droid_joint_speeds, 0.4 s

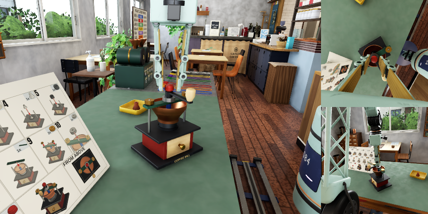R joints -4 19 126 0 34 84, 591 41 231, 0 0 -100, -98 -18 0, 38. Torso joints 145. Camera 503 674 380, 17 -93 -34, -98 -19 2

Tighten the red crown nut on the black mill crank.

[0.00, 0.00, -0.01, -0.02, 0.02, -1.56, 0.78, 0.000]
